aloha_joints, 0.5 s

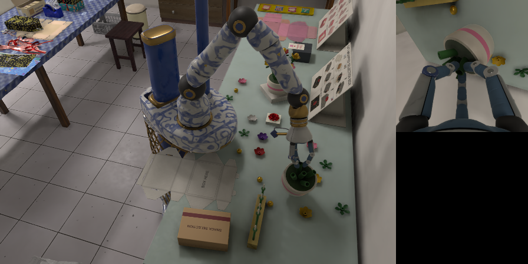R joints -42 28 -12 116 -44 29 -23, 513 158 176, 42 -23 -88, 2 97 -24, 11, tips 0 -14 147, 10 6 145, -13 7 147. Torso joints 593. Base. Camera 892 -553 1085, -59 40 -70, 60 80 -5
[-0.726, 0.482, -0.204, 2.032, -0.765, 0.498, -0.396, 0.08, 0.000, -0.014, 0.147, 0.010, 0.006, 0.145, -0.013, 0.007, 0.147, 0.593, 0.000, 0.000, 0.000]

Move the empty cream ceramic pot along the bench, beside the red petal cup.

[-0.925, 0.419, -0.213, 2.177, -0.865, 0.497, -0.193, 0.10, -0.001, 0.009, 0.132, -0.012, -0.007, 0.130, 0.014, -0.015, 0.122, 0.593, 0.000, 0.000, 0.000]
